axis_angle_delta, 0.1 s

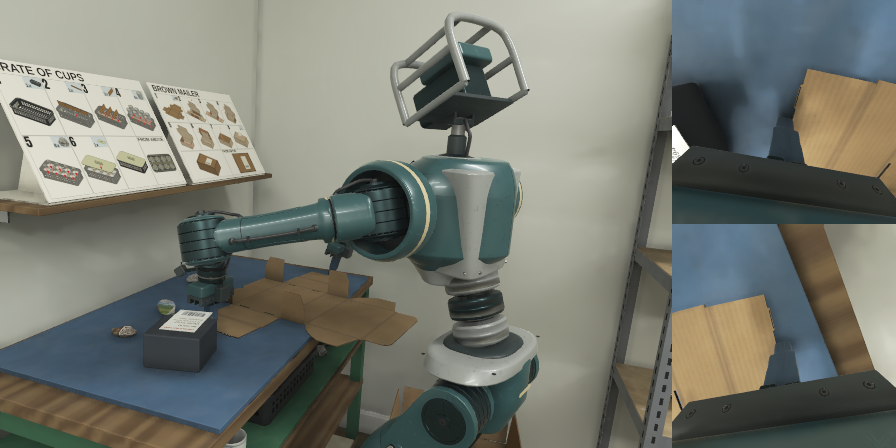R 608 -321 26, 27 4 -96, 18 -98 1, 0. L 497 260 24, 0 1 -100, 19 -98 -1, 0. Base. Camera -435 928 518, 63 -75 -19, -76 -65 6

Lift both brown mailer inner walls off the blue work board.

right position: 0.0 0.5 0.7; rotation: 0.70 0.66 0.27 0.6; gripper: 0.3
left position: 0.1 -0.7 0.8; rotation: -0.87 0.24 -0.43 0.6
base: 0.0 0.0 0.0
